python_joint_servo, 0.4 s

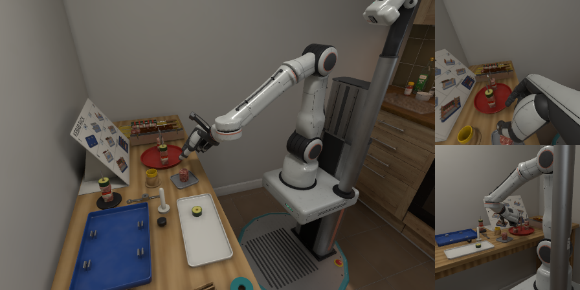R joints -5 -3 125 -83 76 146, 549 -171 974, 58 -30 -76, -45 -89 1, 25, tips 21 34 177, 22 99 178, 9 62 105, -14 57 94, -30 55 84. Torso joints 397. Base. Camera 768 667 1481, -36 -80 -48, -91 40 0
arm.servo_j([-0.083, -0.059, 2.190, -1.441, 1.332, 2.540])
arm.gripper.move(0.025)
arm.move_thumb(0.021, 0.034, 0.177)
arm.move_index(0.022, 0.099, 0.178)
arm.move_middle(0.009, 0.062, 0.105)
arm.move_ring(-0.014, 0.057, 0.094)
arm.move_little(-0.030, 0.055, 0.084)
torso.move(0.397)
base.move(0.000, 0.000, 0.000)

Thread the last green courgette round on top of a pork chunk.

arm.servo_j([-0.330, 0.112, 2.057, -1.423, 1.664, 2.655])
arm.move_thumb(0.022, 0.033, 0.177)
